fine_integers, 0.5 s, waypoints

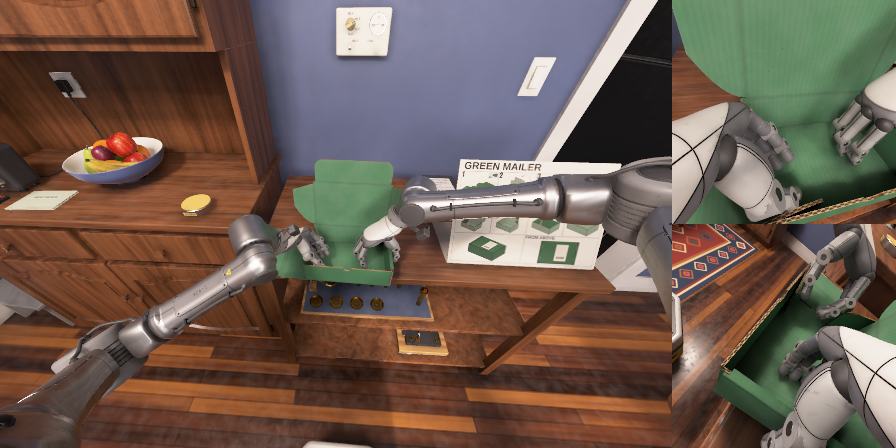R 614 -88 827, 0 -20 -98, 0 98 -20, 69, tips 12 8 134, 25 93 135, 6 95 135, -12 94 131. L 593 75 848, -10 -62 -78, -99 0 13, 29, tips 15 -30 134, 25 -75 136, 7 -75 136, -12 -75 131. Base. Camera 161 6 1365, 75 5 -66, 7 -100 0
61429,-8806,82666,-75,31234,-3140,6933,1163,818,13403,2471,9280,13530,648,9462,13497,-1155,9409,13145,59300,7528,84821,18382,-17483,5008,2852,1520,-2994,13374,2459,-7468,13559,663,-7463,13566,-1160,-7547,13130,0,0,0

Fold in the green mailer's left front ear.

61332,-9116,81084,2,31167,-3835,7882,1192,849,13372,2367,10859,13349,644,9783,13677,-1150,9408,13140,62296,11437,84883,18378,-17717,5257,3335,1440,-2558,13459,2507,-7412,13493,676,-7519,13507,-1158,-7547,13127,-7,6,0
